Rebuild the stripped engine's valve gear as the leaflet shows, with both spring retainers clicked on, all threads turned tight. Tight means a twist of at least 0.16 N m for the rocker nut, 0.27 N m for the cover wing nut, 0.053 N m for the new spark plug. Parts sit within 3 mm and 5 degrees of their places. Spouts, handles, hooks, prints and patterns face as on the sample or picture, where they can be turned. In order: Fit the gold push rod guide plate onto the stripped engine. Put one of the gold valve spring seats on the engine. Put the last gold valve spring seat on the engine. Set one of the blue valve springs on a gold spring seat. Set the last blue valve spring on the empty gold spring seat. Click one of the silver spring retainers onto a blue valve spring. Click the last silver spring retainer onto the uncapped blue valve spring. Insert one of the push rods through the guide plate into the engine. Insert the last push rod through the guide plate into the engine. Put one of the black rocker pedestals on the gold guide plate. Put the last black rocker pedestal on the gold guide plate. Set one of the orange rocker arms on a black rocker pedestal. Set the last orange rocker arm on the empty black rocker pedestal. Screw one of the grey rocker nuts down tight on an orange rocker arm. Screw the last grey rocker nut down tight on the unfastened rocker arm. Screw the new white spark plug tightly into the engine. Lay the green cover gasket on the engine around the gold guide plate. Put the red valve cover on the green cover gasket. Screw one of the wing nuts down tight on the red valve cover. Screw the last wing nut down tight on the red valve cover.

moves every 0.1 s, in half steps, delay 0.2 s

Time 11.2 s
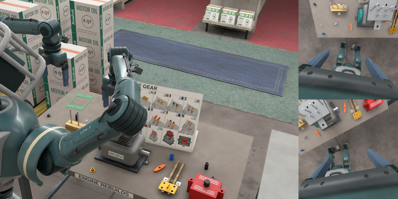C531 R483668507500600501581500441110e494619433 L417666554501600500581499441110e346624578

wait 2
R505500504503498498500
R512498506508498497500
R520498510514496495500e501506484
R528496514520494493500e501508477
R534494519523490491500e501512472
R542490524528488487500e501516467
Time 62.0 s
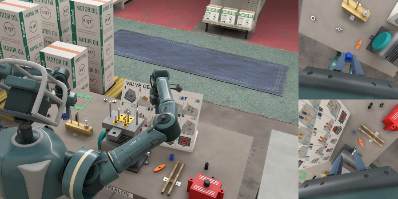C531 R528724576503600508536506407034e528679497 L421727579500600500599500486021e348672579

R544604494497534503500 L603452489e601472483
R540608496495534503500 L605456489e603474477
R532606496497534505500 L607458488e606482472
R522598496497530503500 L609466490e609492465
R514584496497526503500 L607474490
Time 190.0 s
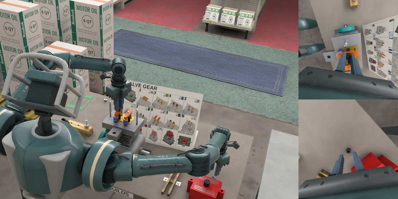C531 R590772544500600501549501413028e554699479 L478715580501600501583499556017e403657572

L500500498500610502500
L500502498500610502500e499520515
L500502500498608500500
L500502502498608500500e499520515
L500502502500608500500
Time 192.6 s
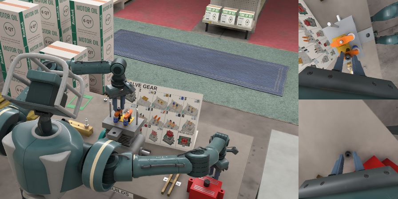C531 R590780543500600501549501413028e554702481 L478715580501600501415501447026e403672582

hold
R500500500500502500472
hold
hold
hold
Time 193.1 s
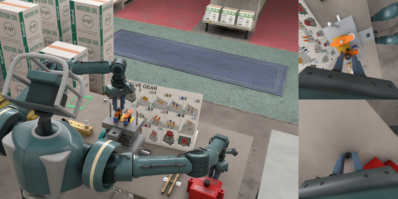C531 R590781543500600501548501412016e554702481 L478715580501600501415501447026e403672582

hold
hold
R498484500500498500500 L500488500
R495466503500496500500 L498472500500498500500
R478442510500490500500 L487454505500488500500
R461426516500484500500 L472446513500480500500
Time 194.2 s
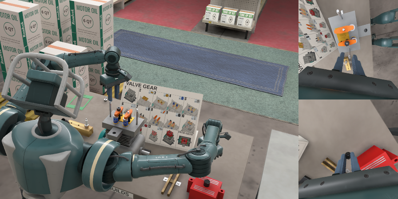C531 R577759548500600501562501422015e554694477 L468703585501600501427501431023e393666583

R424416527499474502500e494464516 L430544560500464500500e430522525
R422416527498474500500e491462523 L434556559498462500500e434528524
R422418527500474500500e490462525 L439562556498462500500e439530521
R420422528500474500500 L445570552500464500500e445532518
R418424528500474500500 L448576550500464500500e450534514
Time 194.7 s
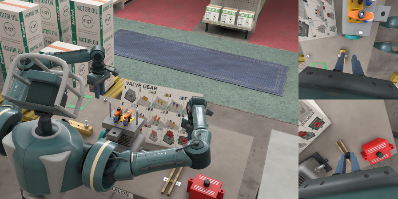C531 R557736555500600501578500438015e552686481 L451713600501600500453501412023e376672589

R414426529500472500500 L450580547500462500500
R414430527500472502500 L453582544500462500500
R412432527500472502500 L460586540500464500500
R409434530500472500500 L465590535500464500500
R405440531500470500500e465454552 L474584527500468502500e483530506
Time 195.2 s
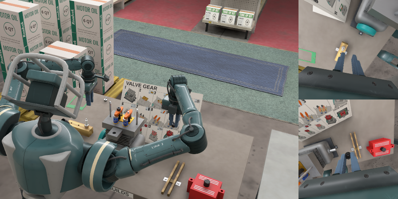C531 R535716562500600501591501459015e548676491 L438733613501600500486500401023e364682593

R402446530500470500500 L482570519500474500500
R400454528500470500500 L492550510502482500500
R398464529500470500500 L497536505500488500500
R400480528498472500500e457474554 L499520502500492500500
R408498526500474502500e460480549 L499510502
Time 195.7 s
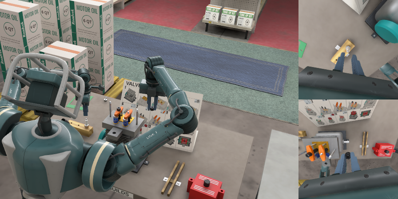C531 R510702570500600501599500486015e538666505 L433752618501600500509500400023e362689594

R425518520500476502500
R446536513500480502500
R469540508500486500500
R484536502500488500500
R496524499
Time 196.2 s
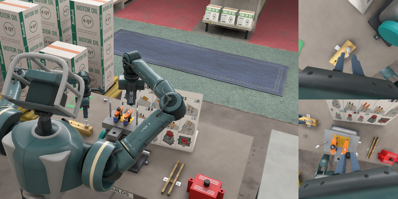C531 R490705575500600500600500507015e531665515 L433754619501600500512500401023e362689594

R500512500500496502500
hold
R500502500
hold
hold
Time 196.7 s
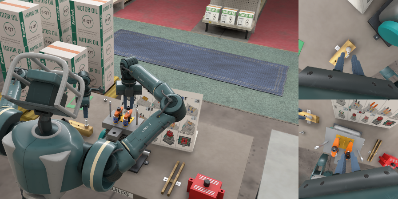C531 R489710575499600501599501512015e532667515 L433754619501600500512500401023e362689594

hold
R500506500500500498500
R500514500
R500518500
R502518500
R500514500
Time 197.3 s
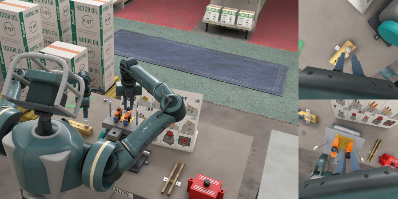C531 R489712575500600500599500512015e533667515 L433754619501600500512500401023e362689594

R500512500
hold
hold
R500506500500544500500e495488495
R500506500500588500500
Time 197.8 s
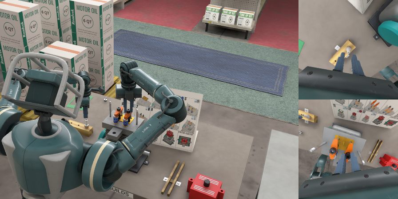C531 R489714575500600501599500512015e533668515 L433754619501600500512500401023e362689594

R500506500500608500500
R500506502500610500500e490478492
R500506502500610500500
R502506501500610500500
R502506501500610500500e487476491
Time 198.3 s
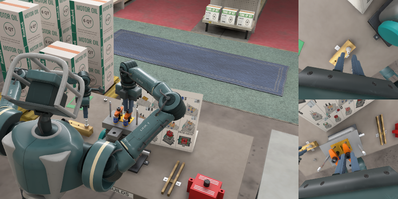C531 R489714575500600500572500431015e531663513 L433754619501600500512500401023e362690594

R502506501502612500500
R502506501502612500500
R502504501500610500500e483472490
R502504501500610500500
R504504499502612500500
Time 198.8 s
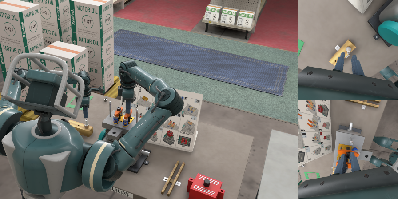C531 R489714576500600500482500402015e527656511 L433754619501600500512500401023e362689594

R504504499500612500500e477472489
R504504499500610500500
R504504499500610498500e482482494
R504504499500612500500 L502500500
R504504499500612500500e498498499
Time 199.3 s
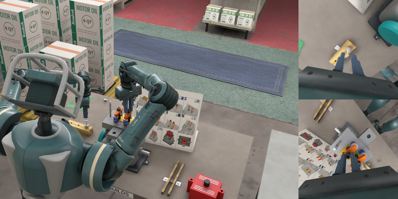C531 R489714576500600500408500461015e522650509 L433754619501600500512500401023e362690594

R504504499500610498500e500500500
R503504497500610500500e502502500
R503502497500610500500e504502501
R503502497500612500500e502500500
R501502498500612500500e500500500
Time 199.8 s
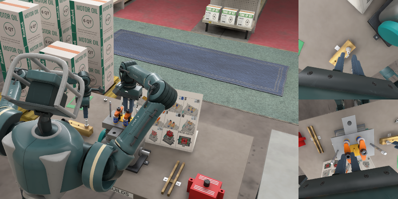C531 R489714576500600501416500555015e521650509 L433754619501600500512500401023e362690594

R501502498500610500500e500500500
R501502498500610500500e498498499
R501502498500610500500e500500500
R501502498500610500500
R501502498502610500500
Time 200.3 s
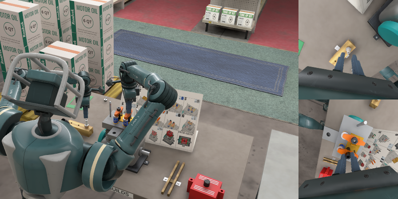C531 R489714576500600500500500600015e521649509 L433754619501600500512500401023e362690594

R501502498501610498500
R501502498500610500500
R502502500500602500500e459468491
R502502500500566500500
R502502500500526498500
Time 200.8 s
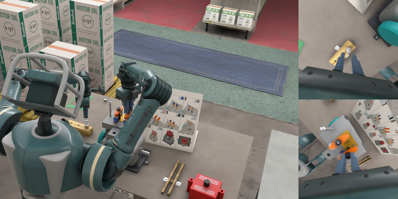C531 R489714575500600500583500556015e514643507 L433754619501600500512500401023e362690594

hold
hold
R502502500500500500510
R502502500500500500509
hold
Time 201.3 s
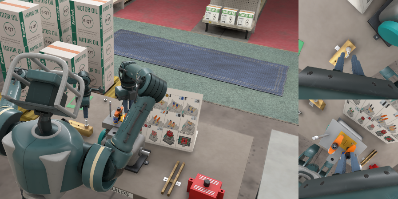C531 R489714575500600500589500546015e512642506 L433754619501600500512500401023e362689594

hold
R500498500500490498500
R500496500500452500500
R500496500500412500500
R500498500500390500500
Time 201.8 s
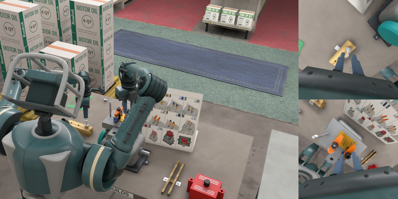C531 R489714575500600500582499558024e513643506 L433754619501600500512500401023e362689594

R498498500500384500500e546542513
R499498502498384500500
R502500501498384500500
R500500500500384500500
R500500498500384500500
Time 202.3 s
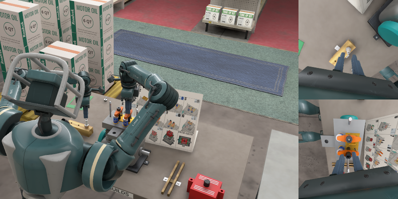C531 R489713576500600500493500600024e524652510 L433754619501600500512500401023e362690594

R500500500500384500500
R500500500500384498500e514524509
R500500500500384498500
R498500500500386500500
R500500500498386500500e513522509
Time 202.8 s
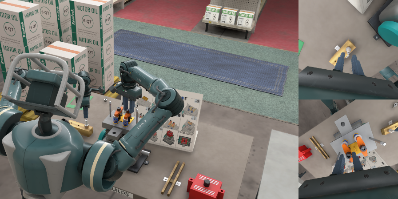C531 R489713575501600501410501543024e529659512 L433754619501600500512500401023e362690594

R500500500498384500500e506512507
R500500500500384500500
R500500500500384500500
R500502500500384500500e508520508
R499500502500384500500
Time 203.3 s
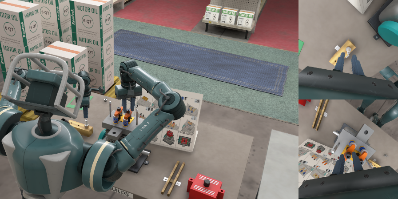C531 R489713575500600501417501444024e532665514 L433754619501600500512500401023e362690594

R498500500498384499500
R500500500498384499500
R500500500500384500500e508520506
R500500500500384500500
R500500500500384500500
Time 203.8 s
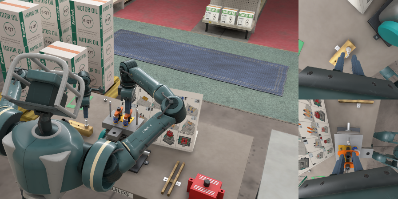C531 R489713576500600501507500400024e533670516 L433754619501600500512500401023e362690594

R500502500498384500500
R500500500498384499500e502516508
R500500500500384498500
R500502500500384500500
R500504500500384500500e503516505
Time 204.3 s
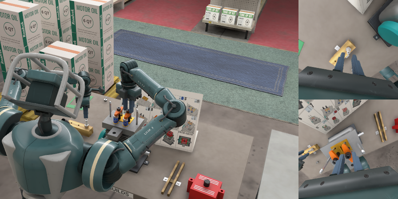C531 R489713576501600500590499456024e534676519 L433754619501600500512500401023e362690594

R500504500500384500500
R498502500500392500500
R500502500498430500500
hold
R500500500500496498500
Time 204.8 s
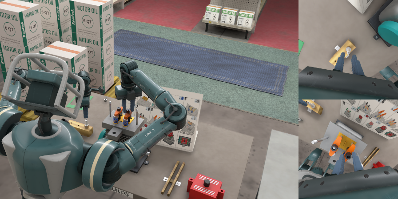C531 R489714576500600500589500545024e535680520 L433754619501600500512500401023e362690594

R500500500502500500476
hold
hold
hold
R500500500500508500500
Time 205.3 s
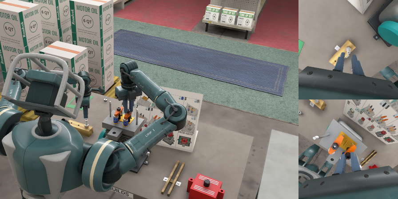C531 R489714576500600501588499547015e535680520 L433754619501600500512500401023e362690594

R500500500500548500500
R500500500500590500500e497482495
R500500500500612500500
R500500500500614500500
R500500500500616500500e496480493
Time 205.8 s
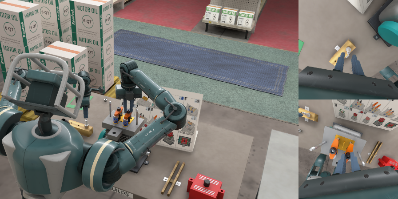C531 R489714576501600501600499495015e535678519 L433754619501600500512500401023e362690594

R500500500500616500500
R500500500500616502500
R500500500502616501500
R500500500502616500500e497478488
R500500500502616500500
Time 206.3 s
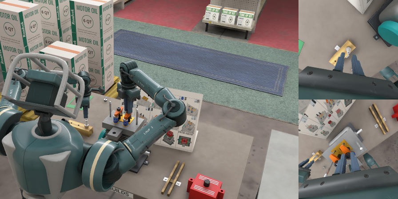C531 R489714576500600500546500411015e534673518 L433754619501600500512500401023e362690594

R500500500502616500500
R500500500502616500500e493476489
R502500500502616500500
R502500500502616500500
R502500500502616500500e491476490
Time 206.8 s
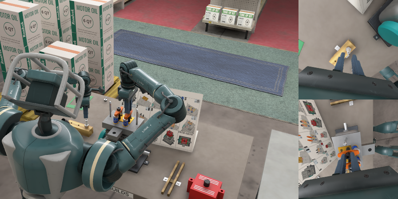C531 R489714576500600500446500416015e532667515 L433754619501600500512500401023e362690594

R502500500502616500500
R502500500502616500500
R502500500502616500500e487474489
R502500500502616500500
R502500500502618500500
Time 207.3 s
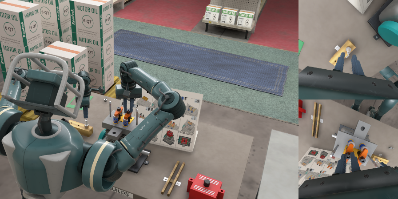C531 R489714576500600500400500504015e530661513 L433754619501600500512500401023e362690594

R502500500502616500500e483470490
R502500500501616498500
R502500500500616498500
R502500500500616500500
R502500500502616500500e472470488
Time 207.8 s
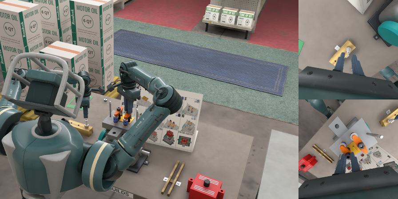C531 R489714576500600500454500589015e525654511 L433754619501600500512500401023e362689594

R502500500500616498500
R502500500500616500500
R502500500502616500500
R502502500501616498500
R502502500500608498500e450460489
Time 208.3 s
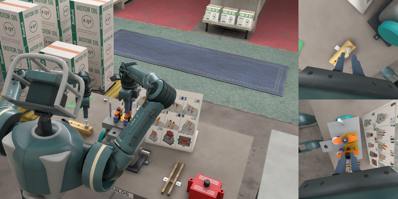C531 R489714576500600500554500584015e518647508 L433754619501600500512500401023e362690594

R502500500500570498500
hold
R502500500500504500500
hold
R502500500500500498510
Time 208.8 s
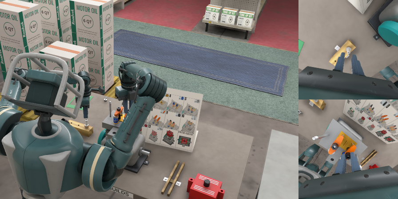C531 R489714576500600500589500546015e512642507 L433754619501600500512500401023e362690594

R502500500500498498509
R502500500500498500500
hold
R500500500500492500500
R498500500500454500500
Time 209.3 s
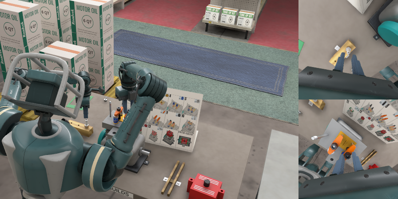C531 R489714576500600500589500546024e512642506 L433754619501600500512500401023e362690594

R498498500500412500500
R500498500500388500500
R500496500500384500500e548542511
R500498500500384500500
R500500500498384500500
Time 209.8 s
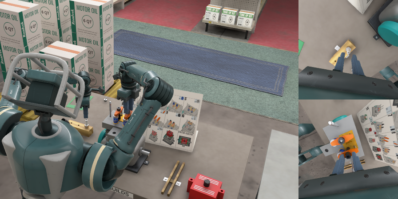C531 R489714575500600501534499594024e520648508 L433754619501600500512500401023e362690594

R500500500498384499500
R500500500500384498500
R500500500500384500500
R500500500500384500500e516524508
R500500500498386500500
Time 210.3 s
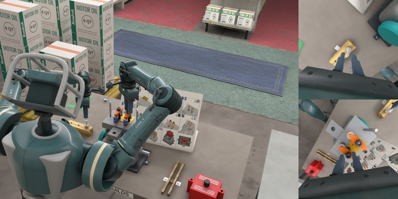C531 R489714575501600500435500576024e527657511 L433754619501600500512500401023e362690594

R498500500498384500500
R500502500500384500500e513524509
R500500500500384500500e507512504
R500500500500384500500
R500500502500384500500
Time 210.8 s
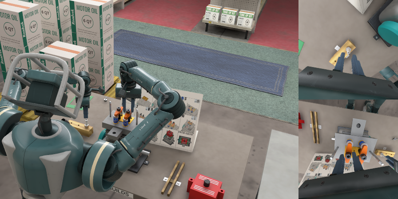C531 R489714575500600500402500483024e530663513 L433754619501600500512500401023e362690594

R500502500498384500500e508522508
R500500500500384498500
R498500500500384498500
R500500500500384500500
R500500500498384500500e506518507
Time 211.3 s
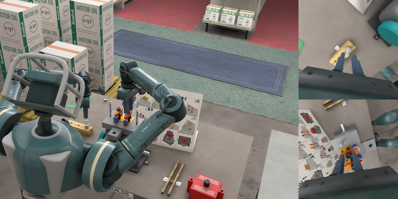C531 R489714576501600501466501406024e533668516 L433754619501600500512500401023e362690594

R500500500498384500500
R498500500500384500500
R500500500500384500500
R502500500500384498500e504516507
R500500500500386498500
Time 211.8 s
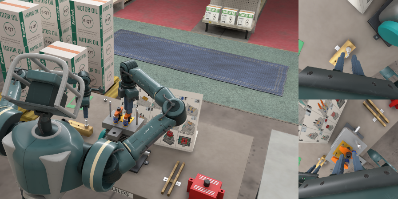C531 R489714576500600501565501424024e534674518 L433754619501600500512500401023e362690594

R500502500498384499500
R500504500498384500500e502518508
R500504500500384500500
R500504498500392500500
R500502500500430500500
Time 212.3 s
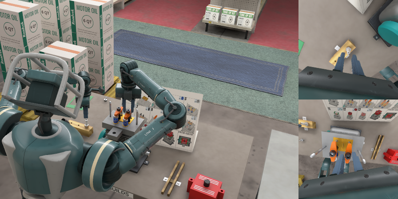C531 R489714576500600500598500517024e535679520 L433754619501600500512500401023e362690594

hold
hold
R500500500500500498476
hold
R500500500500500500500
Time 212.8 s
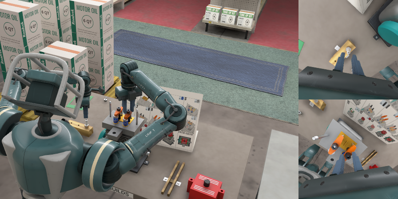C531 R489714576500600500588499547024e535680520 L433754619501600500512500401023e362690594

hold
hold
hold
hold
hold
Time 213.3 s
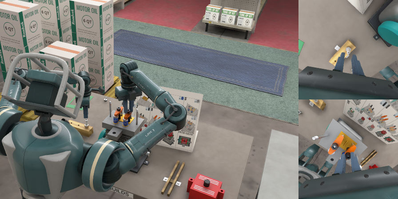C531 R489714575500600500588499547015e535680520 L433754619501600500512500401023e362690594

R500500500500508500500
R500500500500546500500
R500500500500588500500e498482492
R500500500500612500500
R500500500500616500500
